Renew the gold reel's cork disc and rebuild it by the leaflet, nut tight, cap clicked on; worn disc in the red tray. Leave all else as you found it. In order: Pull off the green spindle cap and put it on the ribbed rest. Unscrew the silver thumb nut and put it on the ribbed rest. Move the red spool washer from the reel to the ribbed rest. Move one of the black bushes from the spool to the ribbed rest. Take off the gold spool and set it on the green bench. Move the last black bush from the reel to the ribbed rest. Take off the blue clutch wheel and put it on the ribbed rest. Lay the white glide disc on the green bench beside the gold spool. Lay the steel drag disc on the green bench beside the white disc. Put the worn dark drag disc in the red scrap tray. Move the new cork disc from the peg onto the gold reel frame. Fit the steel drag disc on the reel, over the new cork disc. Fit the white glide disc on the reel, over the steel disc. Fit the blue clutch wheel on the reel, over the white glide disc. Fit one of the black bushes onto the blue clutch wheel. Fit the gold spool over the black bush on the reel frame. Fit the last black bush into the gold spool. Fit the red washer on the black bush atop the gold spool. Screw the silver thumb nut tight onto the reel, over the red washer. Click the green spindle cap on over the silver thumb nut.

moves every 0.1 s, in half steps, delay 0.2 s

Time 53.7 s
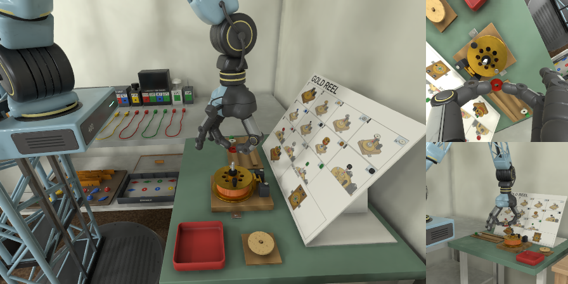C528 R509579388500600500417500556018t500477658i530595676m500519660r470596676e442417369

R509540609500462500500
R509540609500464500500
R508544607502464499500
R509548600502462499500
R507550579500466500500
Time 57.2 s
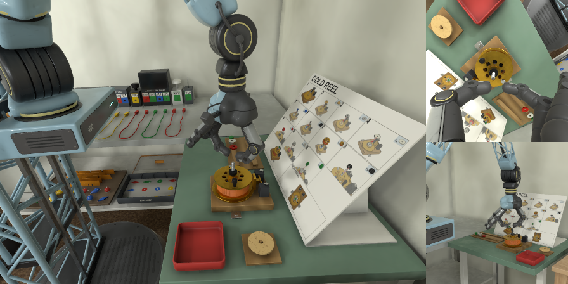C528 R508578372500600500427500568020t500477658i530624657m500521660r470624657e438417362

R500542500e533518500
R498530501498500501500e523514498
R500514500
R499508503
hold
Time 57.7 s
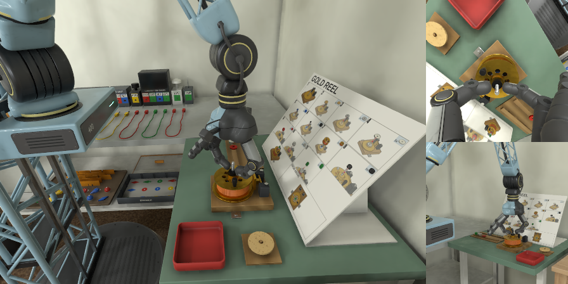C528 R508586370500600500428500570020t500477658i530624657m500521660r470624657e444421361

hold
hold
R500500500500498500500t500503500m500497500
R500500500500496500500t500505500m500495500
hold
Rt500499500m500499500
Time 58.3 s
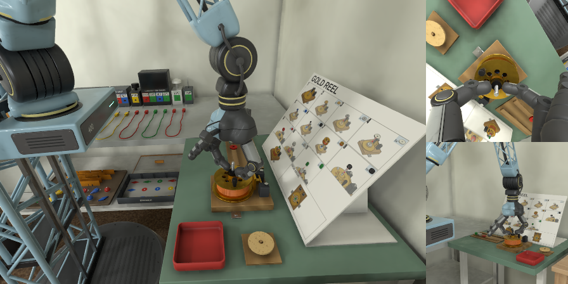C528 R508586370500600500427500569017t500479658i530624657m500519660r470624657e444421361

R500500500t500501499i500498502m500497498r500498502
Rt500502498i500493506m500495497r500494505
Rr500493506
R500500500t500503499i500492506r500492506
R500492500i500492506m500495499r500492506
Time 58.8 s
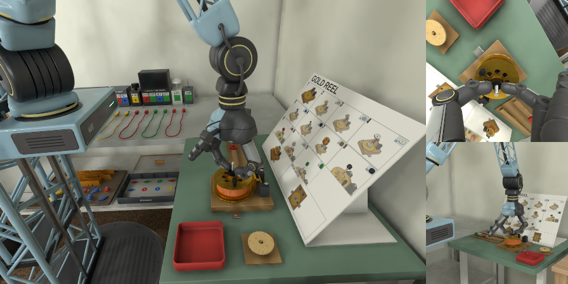C528 R508586370500600500427500568015t500479658i530619662m500517659r470620661e444421361

R500486500i500492506m500495498r500492506
R500480500t500503498i500492505m500495498r500492505
R500478500i500492505r500492505
R500472500t500504499i500492505r500492505
R500464500i500492505r500492505
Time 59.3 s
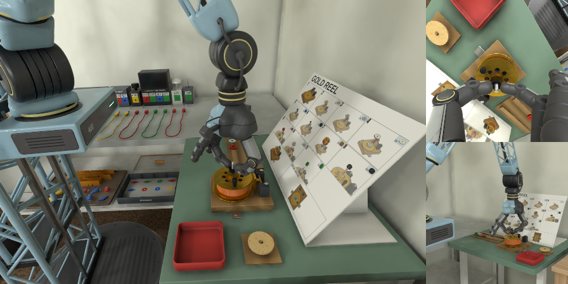C528 R508583370500600500427500568013t500480658i530609669m500516660r470609668e442420362

R501458502i500492504r500492505
R500458504500496500500t500504498i500495502m500494498r500492504
R501474520500490500500
R505494542500482500500i500496502
R509518569501474502500m500494497r500497501
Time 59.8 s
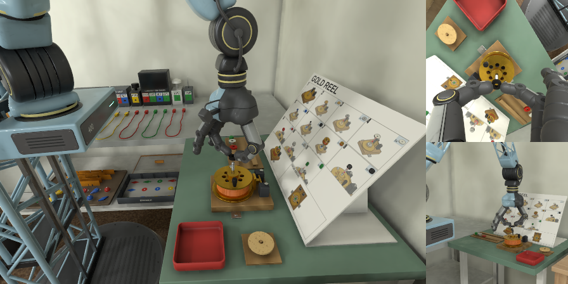C528 R508574372501600500425501566013t500480658i530598675m500516660r470597675e435415364

R511532590501466502500
R510542602500464500500
R510544604499464498500
R510544604500464500500
R511546601500462500500
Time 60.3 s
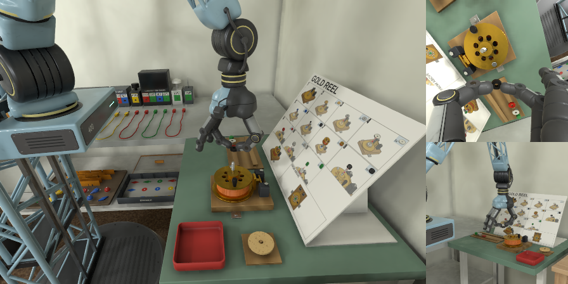C528 R510580391500600500411500546013t500480658i530595677m500516660r470594676e443418367

R510550599502462499500
R508552594502464499500
R506552573500470500500
R505550547500478500500
R503540521502488499500
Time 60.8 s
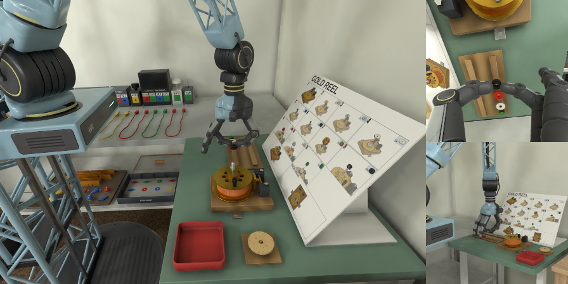C528 R513594417500600500401500513013t500480658i530595677m500516660r470594676e462428378

R501526506
R500514500
hold
R499502498
R499502498
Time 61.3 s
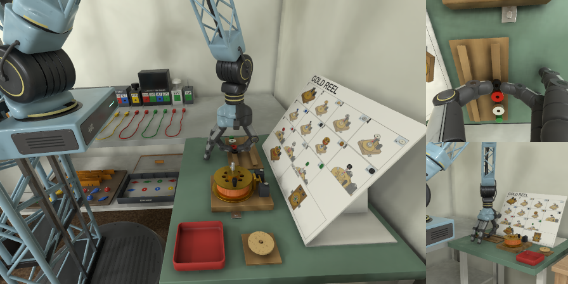C528 R513600420500600500400500507013t500480658i530595677m500516660r470594676e468433380

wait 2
R500500500t500502499m500497499
Rt500501500m500499500
Rt500499500m500501500
R499496498
R499482498500504500500t500498500m500502500
R499464494500510500500t500497500i500507497m500503500r500507497
R498456483500518500500t500494500i500517491m500507500r500518490
R497456470500524500500t500491500i500522486m500509500r500520489
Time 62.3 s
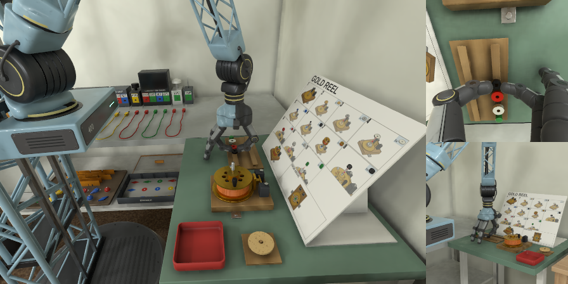C528 R513599419500600500400500508014t500479658i530595677m500517660r470594676e467432379

R495464462500524500500t500489501i500519487m500511500r500519488
R496470460500524500500t500488500i500514489m500512500r500514490
R498478459500522500500t500488505i500509493m500512505r500510492
R497482457500522500500t500488510i500506495m500512510
R494484456500522500500t500489513m500510513r500504497
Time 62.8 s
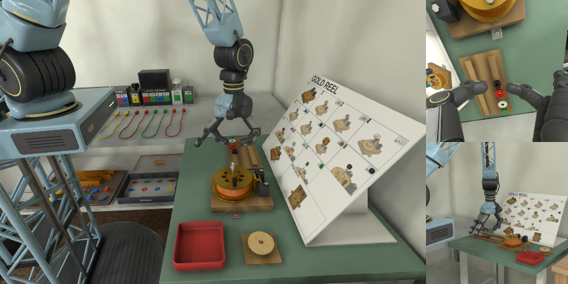C528 R512589412500600500404500527037t500469659i530618662m500529660r470618663e457425376

R494484456500522500500t500489513m500511513
R494486456500522500500t500489509m500511509
R496486455500520500500t500489505m500512505r500501499
R496486455500520500500t500489501m500511501
R497484457498520501500t500489500m500511500
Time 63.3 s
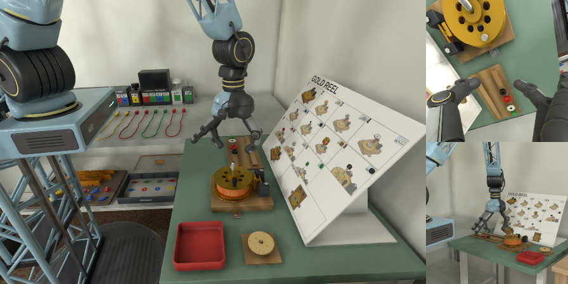C528 R511585402501600500411500545073t500451674i530624657m500548677r470623658e451421373

R495486458499522503500t500490500m500509500
R495486458500522500500t500493500
R496486455500522500500
R496484455500520500500
R497486457500520500500m500501500
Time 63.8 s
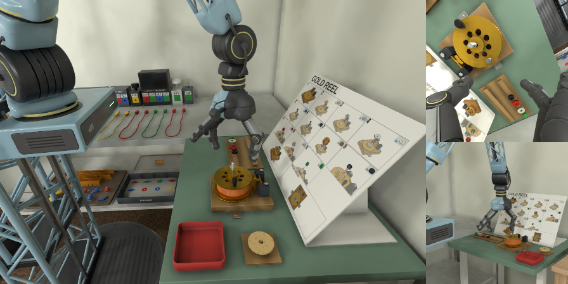C528 R510582391500600500421500561103t500436676i530624657m500562678r470623659e445419370

R494486456500522500500
R494486456500522500500
R496488455500522500500
R496492455500522500500
R495496458500524500500
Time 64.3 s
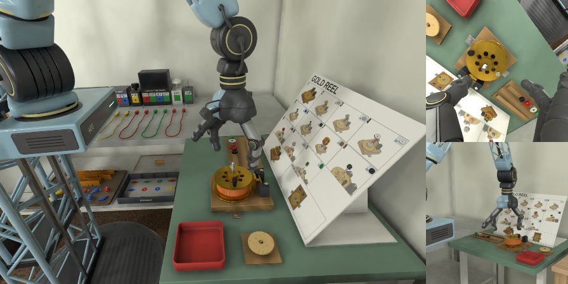C528 R509578378500600500435500576105t500434676i530624657m500563678r470623659e439416367

R496500469500518500500
R498504481498512501500
R499506494498506501500
R500506500500504500500
hold
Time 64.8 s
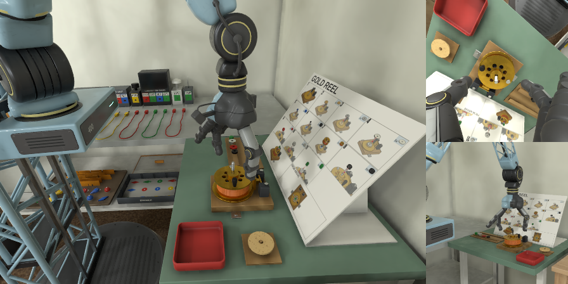C528 R508577370500600500447500585105t500434676i530624657m500563678r470623659e438416366

hold
hold
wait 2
R500514500
R500530500
R499544498
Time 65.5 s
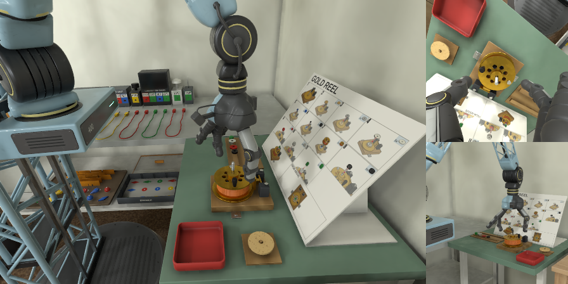C528 R508578370500600500449500586105t500434676i530624657m500563678r470623659e439417365

R499542498
R500532500
R500520500t500502500m500499500
R500510500498498501500t500505500m500495500
R500506500500496500500
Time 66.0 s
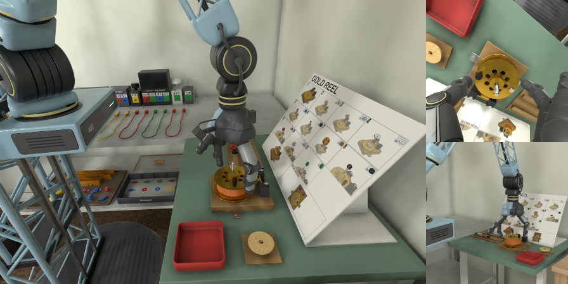C528 R508587370500600500449500586105t500434676i530624657m500563678r470623659e446421364

Rm500495500
Rm500495500
Rt500502500m500495500
Rt500498500m500499500
Rt500503500i500498501m500494500r500501499
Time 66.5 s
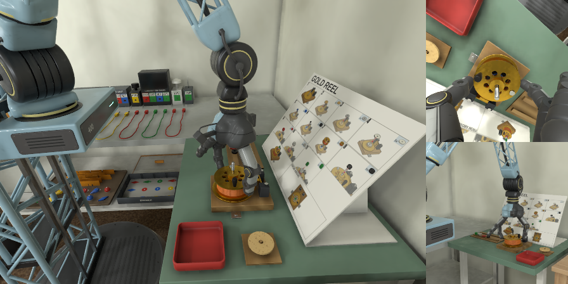C528 R508588370500600500447500585096t500438676i530624657m500558678r470623659e446421363

Rt500507500i500494505m500488500r500497502
Rt500511500i500493506m500482499r500493506
R500498500i500492506r500491507
R500492500t500512500i500492506m500481499r500493505
R500484500i500492506r500494504
R500478500i500492505r500494504
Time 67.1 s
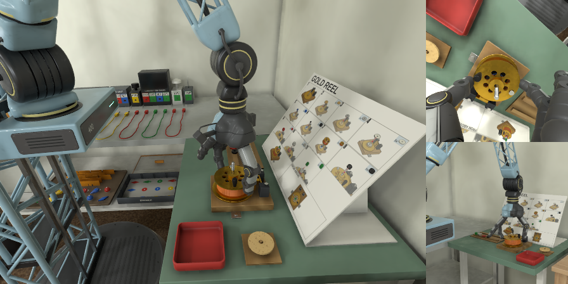C528 R508588370500600500447500585093t500439676i530615665m500556678r470613667e446421363

R500476500i500492505r500493504
R500468500i500492505r500493504
R500458500i500492505
R500446500i500492505r500494503
R500438500
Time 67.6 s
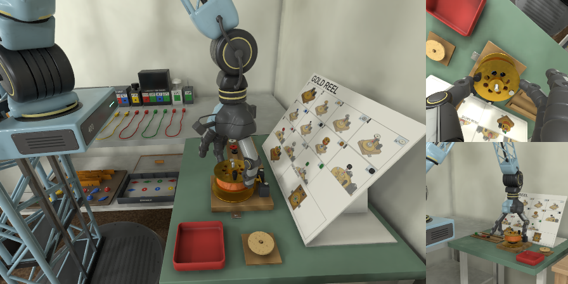C528 R508582370500600500447500585093t500440676i530605671m500556678r470604672e442419364

R500432500r500495502
R498434501500498500500r500496502
R496448511500494500500r500496502
R493466526500488500500
R486490558501478502500
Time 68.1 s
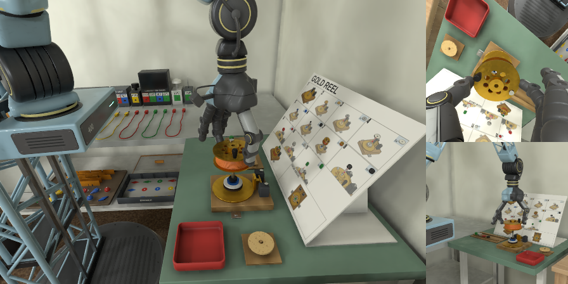C528 R508565371501600500446500584093t500440676i530598675m500556678r470597675e429411369

R478512582499472503500
R473530600498468501500
R470538603500468500500
R469540606502468499500
R471538605502468499500
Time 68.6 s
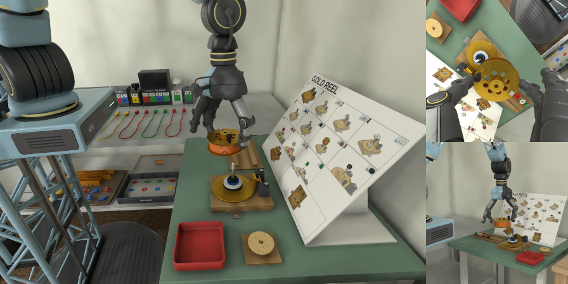C528 R503568388500600499430501571093t500439676i530598676m500556678r470596676e429410374

R471538605500468500500
R470540603501468502500
R471540605501468502500
R470540603503466501500
R470542603502466499500
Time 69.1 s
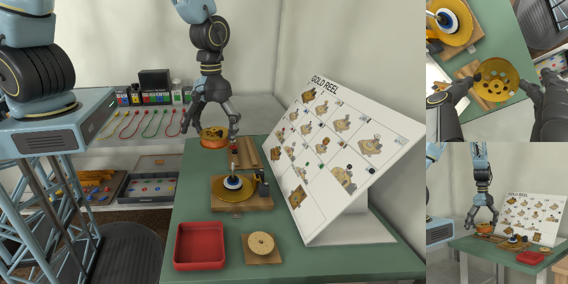C528 R496578415500600499413500548093t500439676i530598676m500556678r470596676e438412381

R472546598502468499500
R479550577500472500500
R485550552500478500500
R492540524
R497526508502496499500
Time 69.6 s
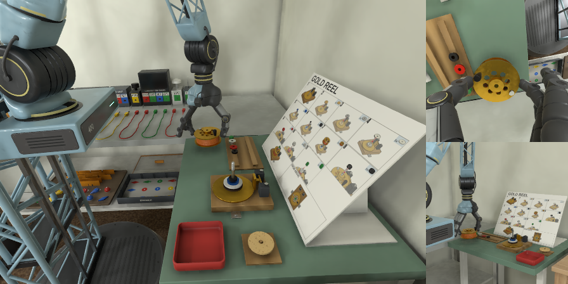C528 R489591438500600499402500521093t500439676i530598676m500556678r470596676e454420396

R501512502
R499506498
R500502500
hold
hold
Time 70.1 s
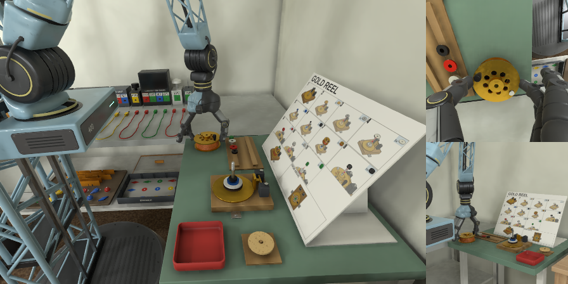C528 R488595440500600500402500519093t500439676i530598676m500556678r470596676e457422398

Rt500505500m500491499
R500498500t500501500m500500501
Rt500501500m500499500
R500494500t500501500m500499500
R499478498t500488500i500523484m500500499r500527482
R500460496500504500500t500491500i500524484m500495499r500526483
R506450479500512500500t500495501i500513492m500491500r500514491
R511452463500520500500i500494504m500492500r500493505
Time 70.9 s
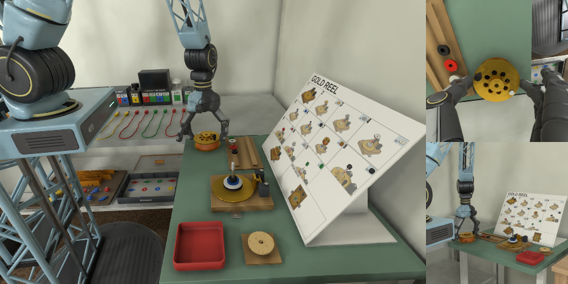C528 R489594440500600500402500520097t500437676i530601674m500557678r470599674e456421397

R514462451501520502500t500494499i500506495m500499500r500507495
R514474446501520502500t500497499m500499500
R515484444500518500500t500502499m500496499
R515488444500518500500t500508499m500492494
R515490444500518500500t500511500m500489489
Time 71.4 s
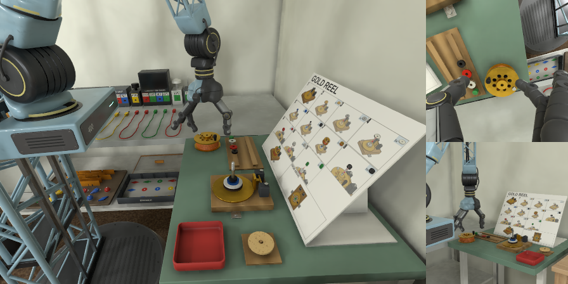C528 R491583429500600500406500535100t500427676i530622659m500551678r470622659e445415387

R517490443498518501500t500512500m500489485
R518492445498518501500t500512500m500490487
R516492446500518500500t500512500m500490492
R515492444500518500500t500511500m500490497
R514490442499518498500t500511496m500490499
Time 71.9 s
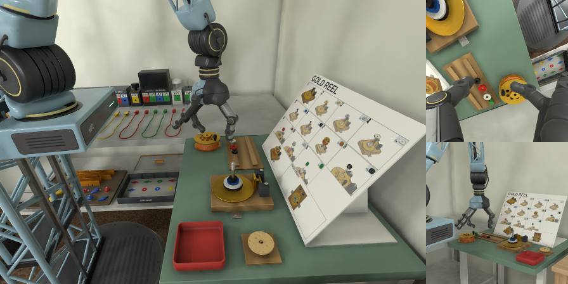C528 R495580415500600500413500550069t500442676i530624657m500534662r470624657e441414381

R515490444499516498500t500511491m500495500
R515490444500516500500t500511486m500495500
R517492443498518501500t500510485m500496500
R517492443498518501500t500510489
R516490446500518500500t500509494
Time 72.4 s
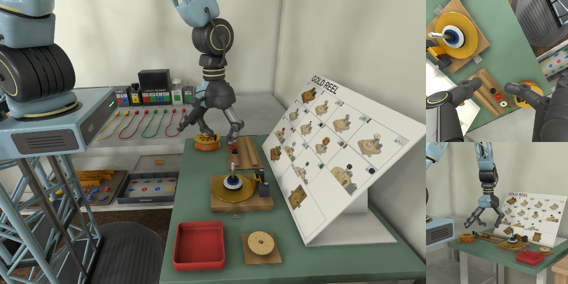C528 R499578401500600501422500562041t500459666i530624657m500524660r470624657e438413376

R515490444500518500500t500508498
R515490444500518500500t500507500
R518492445499516498500t500507501
R517492443499518498500
R514494442498518501500t500504500
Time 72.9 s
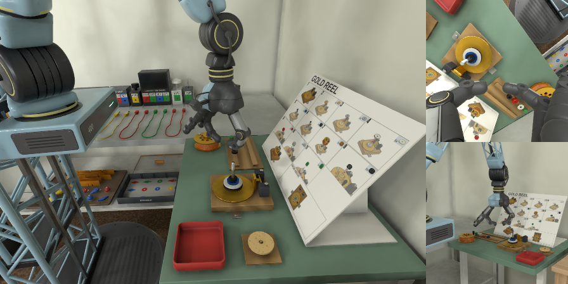C528 R503576388500600501431499573027t500471657i530624657m500521660r470624657e436414372

R515496444498518501500t500500499m500498499
R514498446500518500500t500501499i500497502m500495498r500497503e504504489
R513502458500516500500t500502500i500500499m500500501r500500499
R508506471500512500500t500501500i500500499m500499500r500499500
R505510487t500502500i500503498m500503501r500502498
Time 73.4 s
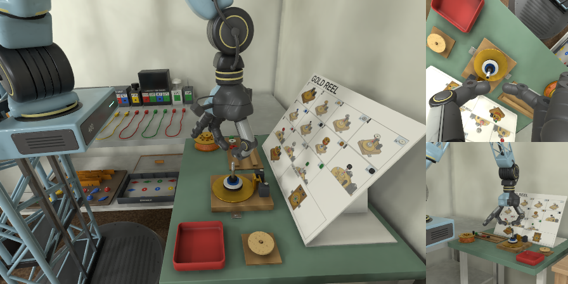C528 R507575373500600500445500584020t500475657i530623659m500518659r470623658e436415367

R502506495t500501500
hold
hold
hold
R500500500500502500500
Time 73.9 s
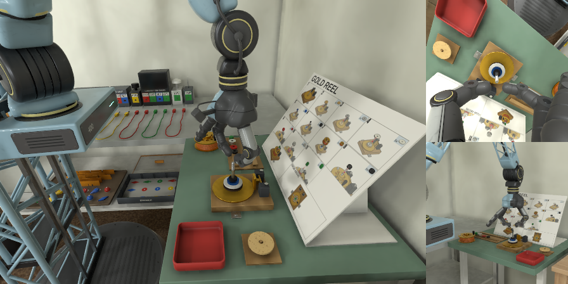C528 R508576370500600500448500585020t500477657i530625657m500521660r470625657e437415366

hold
hold
R500520500
R500540500
R500560500
R500564500
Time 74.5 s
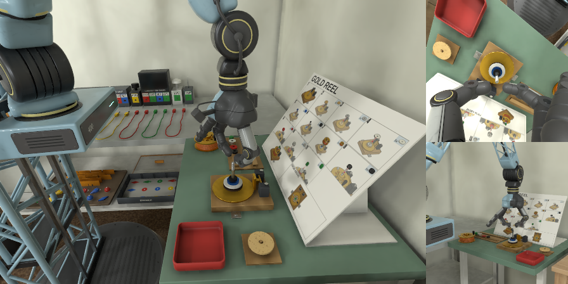C528 R508578370500600500449500586020t500477657i530625657m500521660r470625657e440417365

R497552499
R500532500t500502500m500498500
R500514500499498498500t500505500m500495500
R498508501499496498500
Rm500495500
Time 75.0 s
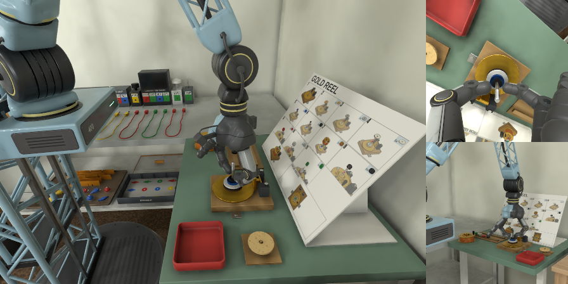C528 R508591370500600500449499586019t500478657i530625657m500520660r470625657e449423363

Rt500500501m500499500
Rt500500499i500499501m500497499r500498502
Rt500502498i500495504m500495497r500493506
Ri500493506m500496498
Rt500503498i500493506m500495498r500492506
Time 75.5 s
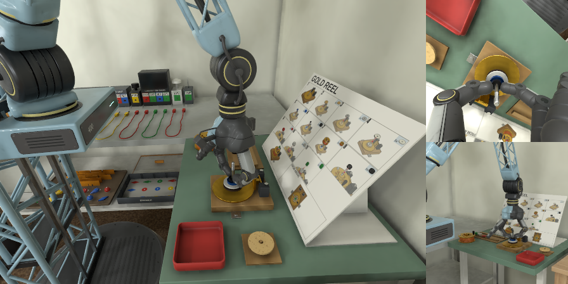C528 R508591370500600500447500585013t500480658i530625657m500516660r470624657e449423363

R500492500t500504498i500492506m500494498r500492506
R500484500i500492506r500492506
R500478500i500492506r500492505
R500476500i500492505r500492505
R500468500i500492505r500492505
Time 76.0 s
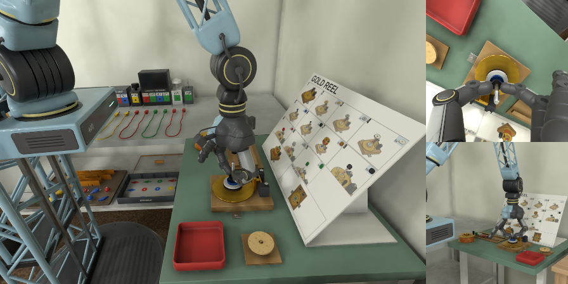C528 R508589370501600500447500585013t500480658i530613666m500516660r470612667e447421364

R500458500r500492505
R500446500i500493504r500492505
R500442500i500494503r500493504
R499452503501496502500
R500468509501490502500i500496502
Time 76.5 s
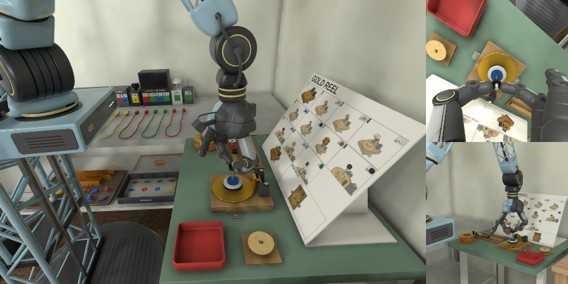C528 R508579370501600500447500585013t500480658i530603673m500516660r470601674e438416366

R505488524500482500500i500496502
R506504539498472501500
R507520556498466501500
R508530563500462500500
R508534567500460500500
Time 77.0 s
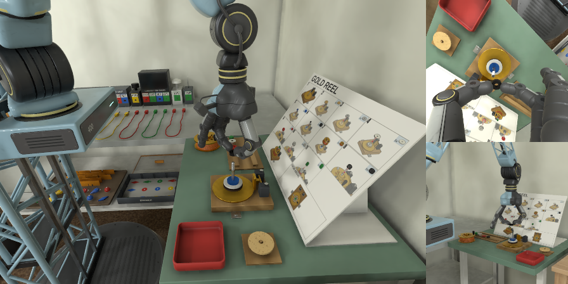C528 R509574376500600500435500576013t500480658i530597676m500516660r470598676e438415367

R507536570500460500500
R508536572500460500500
R507536570502460499500
R508534567502460499500
R508536567500460500500
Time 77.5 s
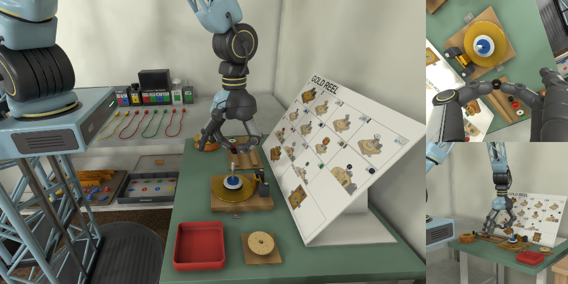C528 R511582392500600499415500552013t500480658i530596676m500516660r470598676e447419369

R507540565500460500500
R507544561500462500500
R504546545500468500500
R504542531500474500500
R503534514502484499500
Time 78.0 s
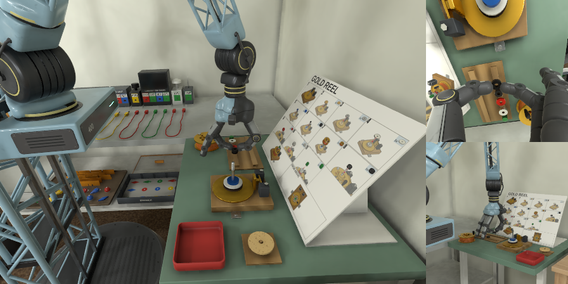C528 R513593409500600500401500516013t500480658i530596676m500516660r470598676e461428374

R502526504502492499500
R499516498
R500508500
hold
hold
